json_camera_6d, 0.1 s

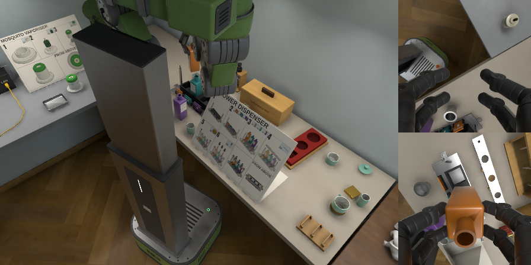R -28 -396 1361, 2 67 74, 95 -24 20, 41, tips 18 -28 146, 18 29 146, -18 29 146, -18 -28 146. L -436 -337 1367, 1 67 75, -13 -74 66, 39, tips 18 28 147, 18 -28 147, -18 -28 147, -18 27 147. Base. Camera 1039, -1 -66 -75
{"right": {"position": [-0.028, -0.396, 1.361], "rotation": [-0.310, -0.702, 0.642, 0.951, -0.240, 0.196], "gripper": 0.041, "thumb": [0.018, -0.028, 0.146], "index": [0.018, 0.029, 0.146], "middle": [-0.018, 0.029, 0.146], "ring": [-0.018, -0.028, 0.146]}, "left": {"position": [-0.436, -0.337, 1.367], "rotation": [-0.992, 0.098, -0.078, -0.125, -0.740, 0.661], "gripper": 0.039, "thumb": [0.018, 0.028, 0.147], "index": [0.018, -0.028, 0.147], "middle": [-0.018, -0.028, 0.147], "ring": [-0.018, 0.027, 0.147]}, "base": [0.000, 0.000, 0.000]}

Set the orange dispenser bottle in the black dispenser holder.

{"right": {"position": [-0.058, -0.387, 1.395], "rotation": [-0.475, -0.655, 0.588, 0.880, -0.358, 0.312], "gripper": 0.026, "thumb": [0.018, 0.003, 0.132], "index": [0.018, -0.015, 0.124], "middle": [-0.018, -0.016, 0.124], "ring": [-0.018, 0.015, 0.124]}, "left": {"position": [-0.436, -0.337, 1.367], "rotation": [-0.992, 0.098, -0.078, -0.125, -0.740, 0.661], "gripper": 0.040, "thumb": [0.018, 0.028, 0.147], "index": [0.018, -0.028, 0.147], "middle": [-0.018, -0.028, 0.147], "ring": [-0.018, 0.027, 0.147]}, "base": [0.000, 0.000, 0.000]}
